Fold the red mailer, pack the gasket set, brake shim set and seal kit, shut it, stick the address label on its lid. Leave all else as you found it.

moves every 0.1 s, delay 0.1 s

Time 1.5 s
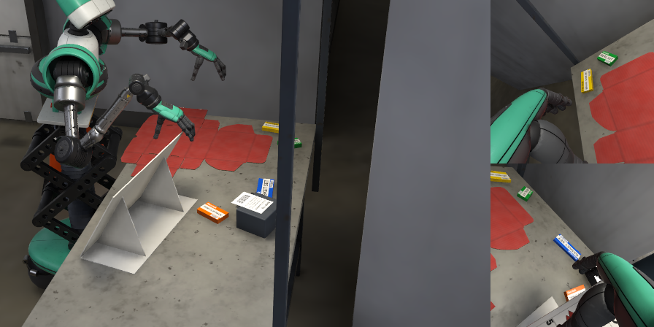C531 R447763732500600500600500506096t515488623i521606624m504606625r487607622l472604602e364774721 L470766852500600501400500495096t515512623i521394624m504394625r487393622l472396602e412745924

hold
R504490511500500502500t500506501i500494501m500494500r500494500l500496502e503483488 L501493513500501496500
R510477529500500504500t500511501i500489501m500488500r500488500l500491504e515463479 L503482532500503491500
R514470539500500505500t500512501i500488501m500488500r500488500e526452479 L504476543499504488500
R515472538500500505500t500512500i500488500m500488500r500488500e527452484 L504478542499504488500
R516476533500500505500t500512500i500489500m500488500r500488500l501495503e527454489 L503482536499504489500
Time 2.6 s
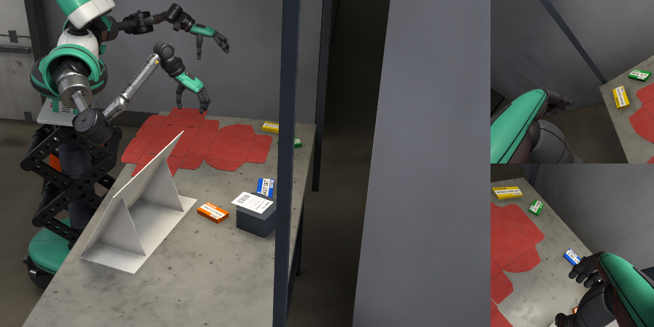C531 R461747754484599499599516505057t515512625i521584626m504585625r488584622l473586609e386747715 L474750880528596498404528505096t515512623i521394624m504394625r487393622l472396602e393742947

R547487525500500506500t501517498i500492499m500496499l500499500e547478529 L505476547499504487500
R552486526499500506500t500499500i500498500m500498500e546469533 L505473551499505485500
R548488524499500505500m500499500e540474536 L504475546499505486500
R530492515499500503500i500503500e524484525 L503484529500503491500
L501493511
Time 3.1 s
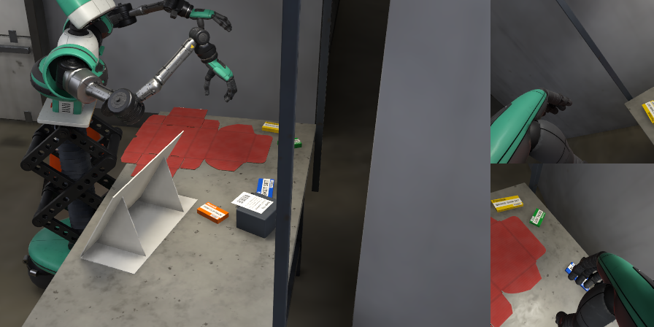C531 R483741766474596499596526505054t515513625i521582626m504582625r488583622l473585609e410737731 L478738903548587494413549511096t515512623i521394624m504394625r487393622l472396602e373737959

Rt500499500
hold
hold
R500500501 B500498496
B500492484
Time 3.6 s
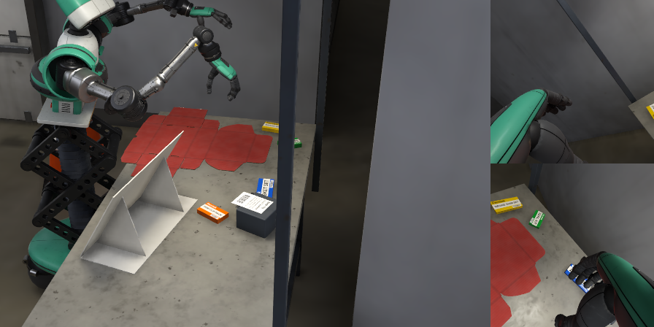C531 R484741766474597498596526505056t515511625i521582625m504582625r488583622l473585609e412735734 L478737903550587494414550511096t515512623i521394624m504394625r487393622l472396602e370736960

B501484468
L500499495 B501476452
B500470440
B500465430
B500463425
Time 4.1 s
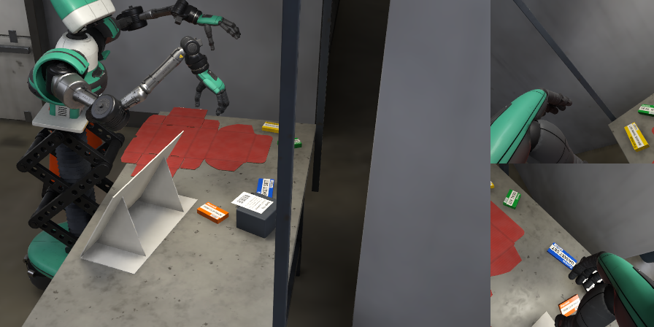C531 R474741735474596502596526490056t515511625i521582625m504582625r488583622l473585609e399735716 L487738871548587486417550524096t515512623i521394624m504394625r487393622l472396602e386736946

B500463425
B499465429
B500469437
B500474448
B501482462
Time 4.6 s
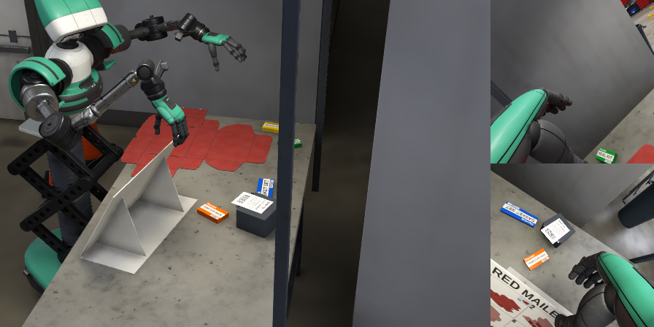C531 R445741687475597509591526468056t515511625i521582625m504582625r488583622l473585609e368735688 L491737817543587476425550543096t515512623i521394624m504394625r487393622l472396602e412736913

B500490479
hold
hold
hold
hold
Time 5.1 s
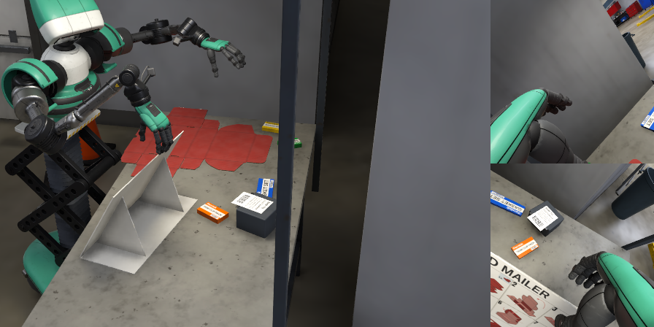C531 R437741679476597510589526463056t515511625i521582625m504582625r488583622l473585609e358735681 L491737806542587473427550547096t515512623i521394624m504394625r487393622l472396602e418736903

hold
hold
hold
R500501500i500499500l500499500
R501513496501501503500t500506500i500494500m500495500r500495500l500495500
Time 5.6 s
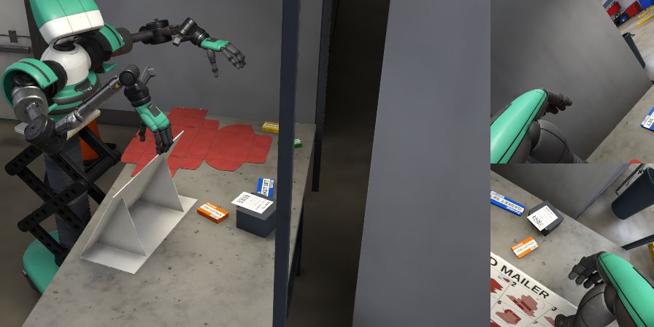C531 R437741679476597510589526463056t515511625i521582625m504582625r488583622l473585609e358735681 L491737806542587473427550547096t515512623i521394624m504394625r487393622l472396602e418736903

R502525491502501505500t500510500i500495500l500495500
R500530492503501505500t500505500i500495500m500495500r500495500l500495500
R496527497502500504500t500504500i500495500m500495500r500495500l500495500
R492523502t500503500i500495500m500495500r500495500
R491519504500500501500t501509499m500498500l500497500
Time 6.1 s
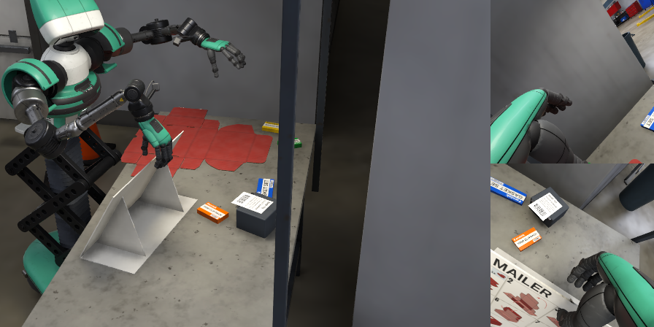C531 R437753677469594513587534463041t515519625i521574625m504575625r488575622l473577609e357739681 L491738806542587473427550547096t515512623i521394624m504394625r487393622l472396602e418736903

R493511503t500501500m500498500
Rt500499500
R500500500
hold
hold
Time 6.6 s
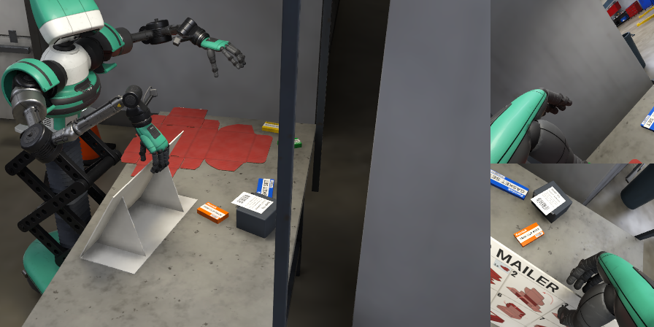C531 R435757678469594513586534463036t515521624i521572625m504572625r488573622l473575609e354742680 L491737806542587473427550547096t515512623i521394624m504394625r487393622l472396602e418736903

Rt500505500i500495500m500495500r500495500l500495500
hold
Rt500505500i500495500m500495500r500495500l500495500
Rt500505500i500495500m500495500r500495500l500495500
Rt500504500i500495500m500495500r500495500l500495500
Rt500505500i500495500m500495500r500495500l500495500
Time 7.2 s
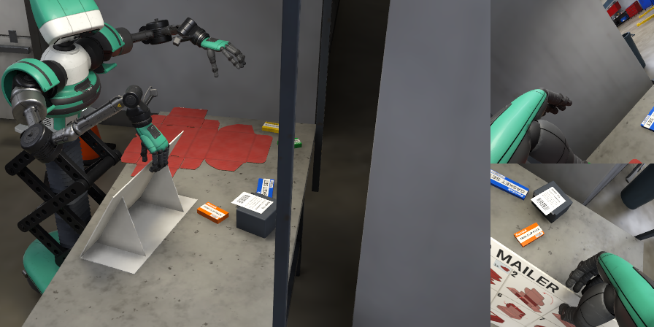C531 R435757678469594513586534463024t515527625i521566625m504566625r488567622l472568609e354742680 L491737806542587473427550547096t515512623i521394624m504394625r487393622l472396602e418736903

Rt500504500i500495500m500495500r500494500l500495500
Rt500505500i500495500m500495500r500494500l500495500
Rt499505500i500495500m500495500r500494500l500495500
Rt499505500i500495500m500495500r500494500l500495500
Rt500505500i500495500m500495500r500494500l500495500
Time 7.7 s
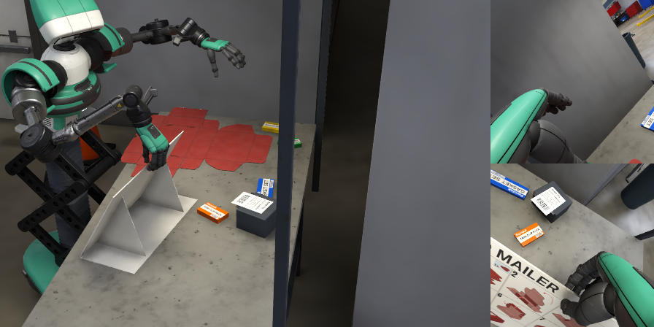C531 R435757678469594513586534463008t515534625i521558626m504558625r488558622l472560609e354742680 L491737806542587473427550547096t515512623i521394624m504394625r487393622l472396602e418736903

Rt500505500i500494500m500495500r500495500l500495500
Rt500505500m500496500r500500499l500496500
Rt501514495i499493497m500497498r500497498l500495500
Rt504528487i499487493m500494496r501495498
Rt506538478i499481489m501491494r501495498l501498499
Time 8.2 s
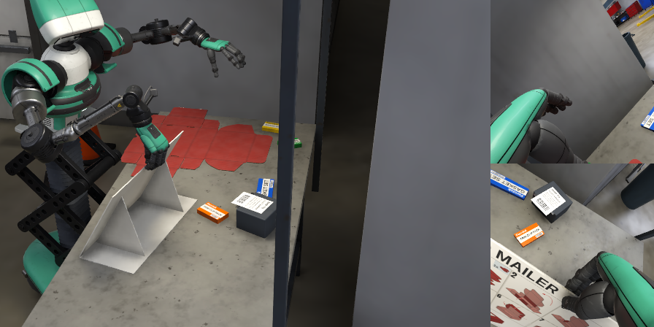C531 R435757678469594513586534463000t515538625i521552626m504553626r487554622l472553609e354742680 L491737806542587473427550547096t515512623i521394624m504394625r487393622l472396602e418736903

Rt505536479r501495498l502497499
Rt505535480i498478489m501489494r501495498
Ri500477489m500488494l500499500
hold
Rt504535480l500499500
